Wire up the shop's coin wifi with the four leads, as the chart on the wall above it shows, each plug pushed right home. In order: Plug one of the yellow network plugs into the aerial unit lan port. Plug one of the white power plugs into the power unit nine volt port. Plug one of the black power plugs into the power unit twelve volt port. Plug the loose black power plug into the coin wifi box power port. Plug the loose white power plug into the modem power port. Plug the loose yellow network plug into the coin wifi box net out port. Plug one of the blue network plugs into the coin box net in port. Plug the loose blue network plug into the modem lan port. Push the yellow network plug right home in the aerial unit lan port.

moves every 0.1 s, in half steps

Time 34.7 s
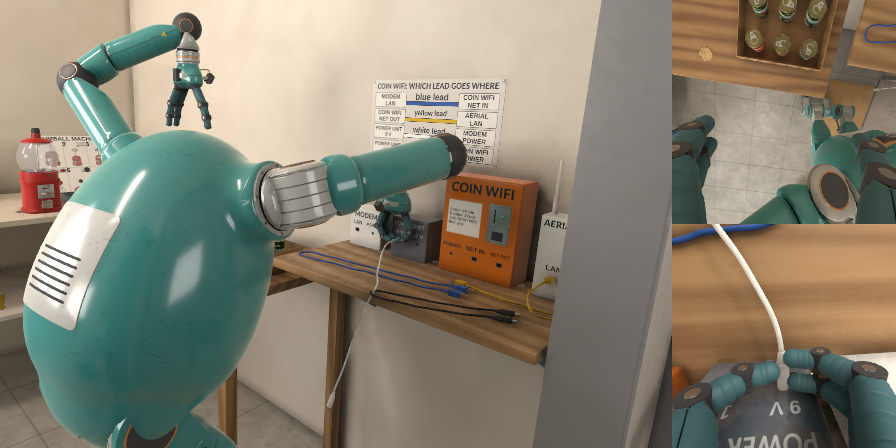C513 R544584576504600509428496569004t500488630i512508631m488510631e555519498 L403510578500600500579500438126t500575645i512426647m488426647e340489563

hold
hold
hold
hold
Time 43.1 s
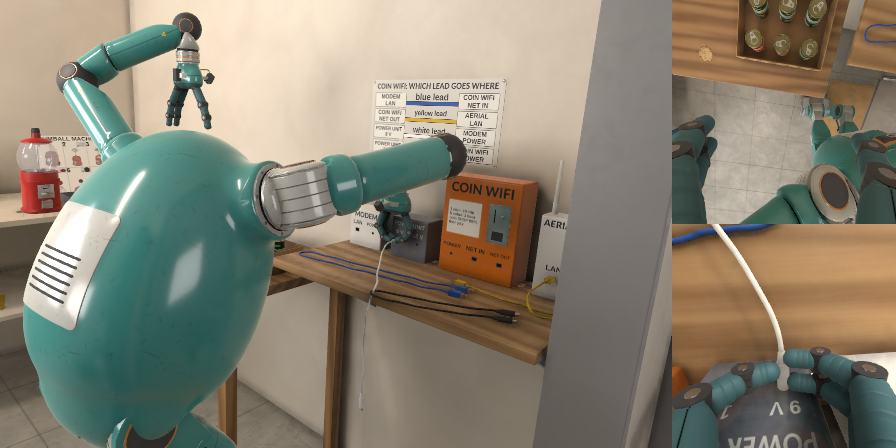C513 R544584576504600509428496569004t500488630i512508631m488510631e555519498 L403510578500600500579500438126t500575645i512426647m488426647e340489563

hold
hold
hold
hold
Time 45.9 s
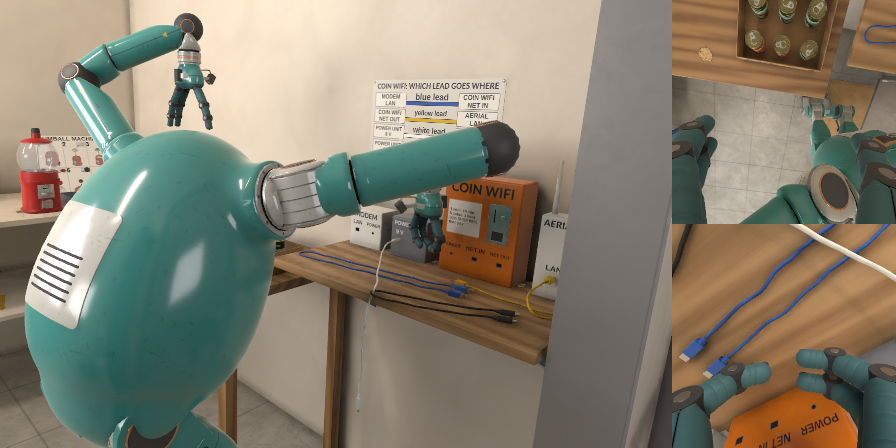C513 R561578532509599507474496597021t500480630i512518631m488518630e565512458 L403510579500600500579500438126t500575645i512426647m488426647e340489563

R563502398498540500500
R563502398498538500500
R563500398498538500500
R563500398500538500500
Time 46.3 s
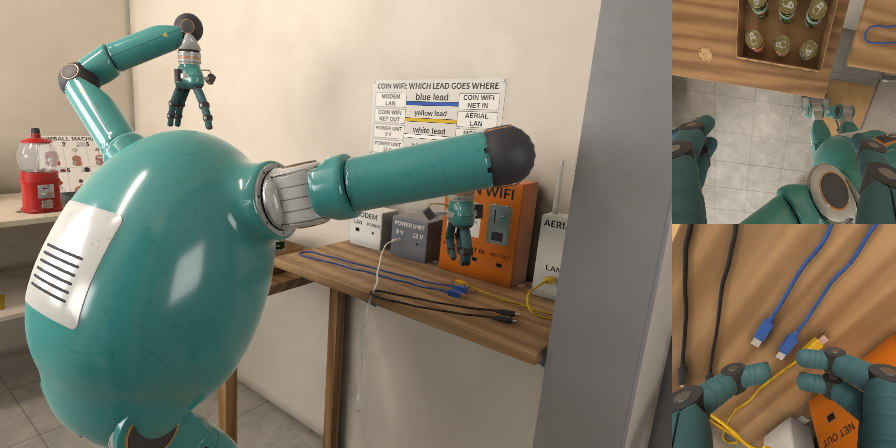C513 R575578510510599504503496600021t500480630i512518631m488518630e563513436 L403510579500600500579500438126t500575645i512426647m488426647e340489563

R561502400500538498500
R558504406498536498500
R553506415498532500500
R543508432500522500500
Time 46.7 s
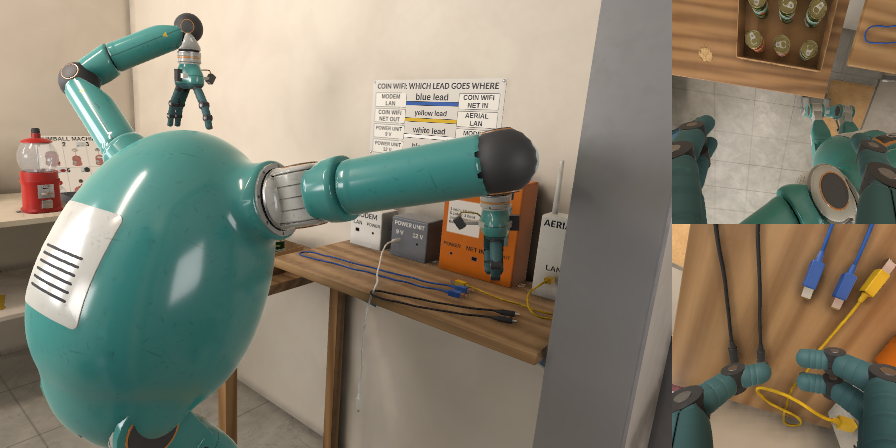C513 R586579492511599501527496596021t500480630i512518631m488518630e557514421 L403510579500600500579500438126t500575645i512426647m488426647e340489563

R534510447500512500500
R522508464
R514504479
R507502491
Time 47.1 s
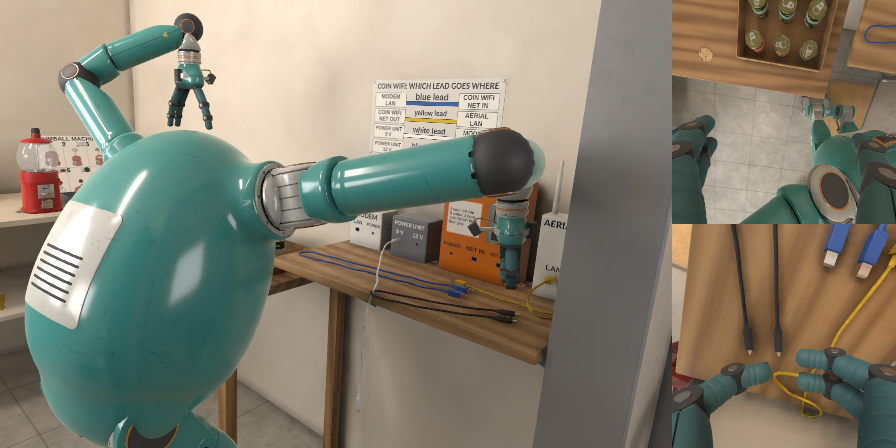C513 R592581483511599501532496595021t500480630i512518631m488518630e554514416 L403510579500600500579500438126t500575645i512426647m488426647e340489563

hold
hold
hold
R506510497500502500500
R515522494
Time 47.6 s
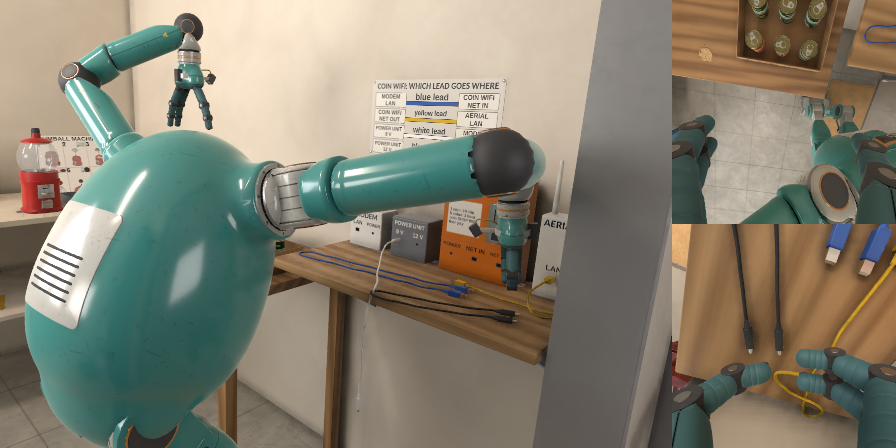C513 R592582482511599501532496595021t500480630i512518631m488518630e554514415 L403510579500600500579500438126t500575645i512426647m488426647e340489563

R523538488500504500500
R528548487500504498500
R521550488
R513542493500502500500
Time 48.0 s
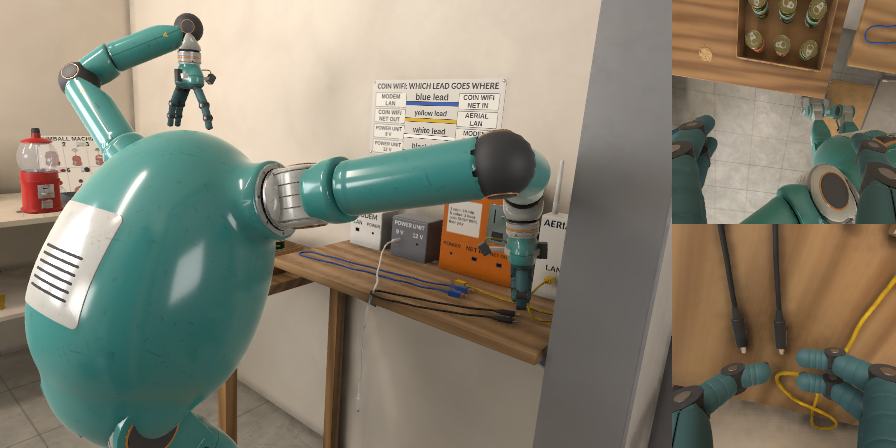C513 R597591480512599500534496594021t500480630i512518631m488518630e555515417 L403510579500600500579500438126t500575645i512426647m488426647e340489563

R506530497
R500518498500500500500
R492508503
R483502506
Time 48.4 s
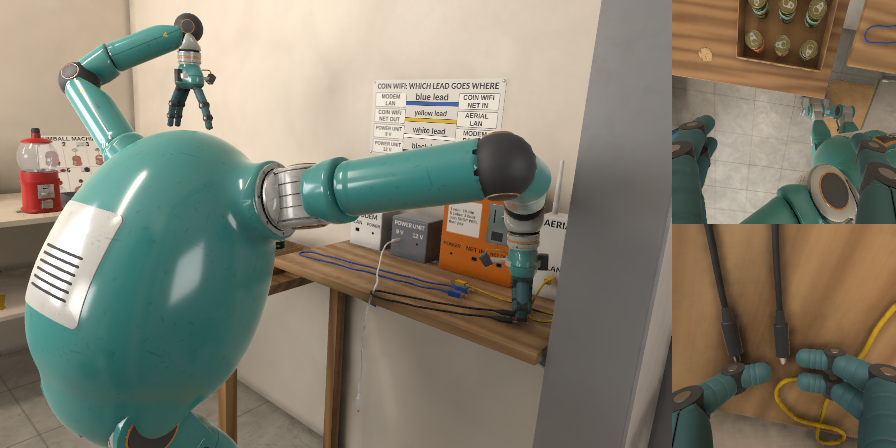C513 R598596480511599500535496594021t500480630i512518631m488518630e556516418 L403510579500600500579500438126t500575645i512426647m488426647e340489563

R477500508
R473500509
R471502511
R473504511
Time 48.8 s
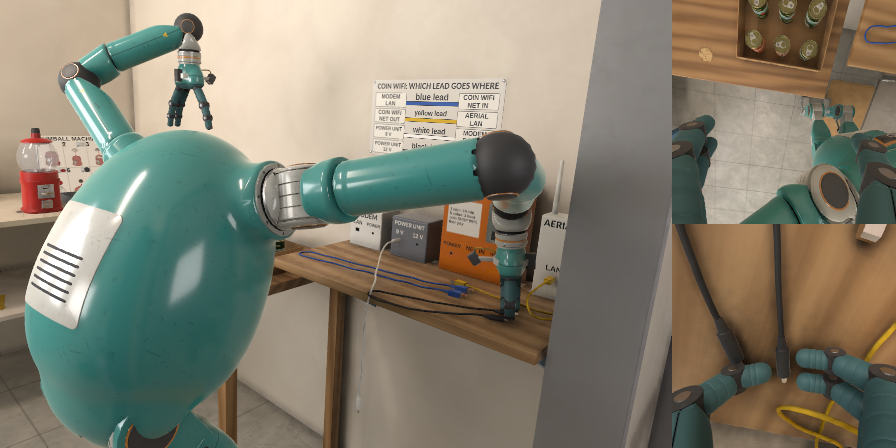C513 R592596482512599500535496594021t500480630i512518631m488518630e555515417 L403510579500600500579500438126t500575645i512426647m488426647e340489563

R483504506
Rt500501500
hold
hold
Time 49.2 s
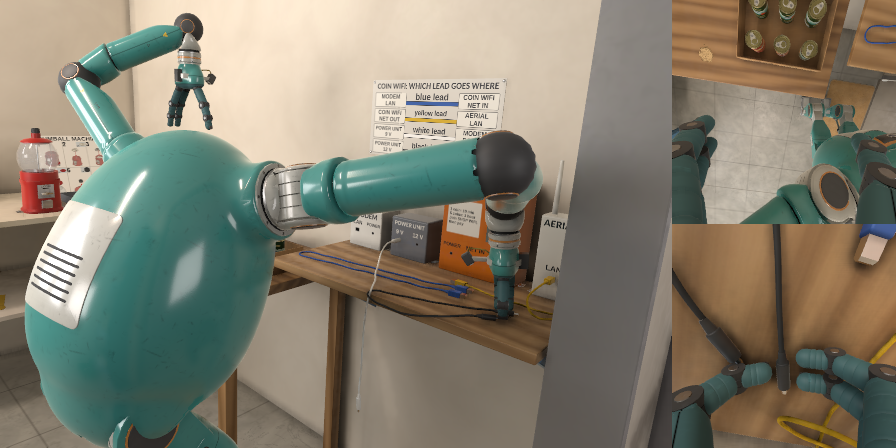C513 R590596483512599500535496594020t500481630i512518631m488518630e556515417 L403510579500600500579500438126t500575645i512426647m488426647e340489563

hold
Rt500501500i500499500m500499500
R498502502t500505500i500495500m500495500
R494502501
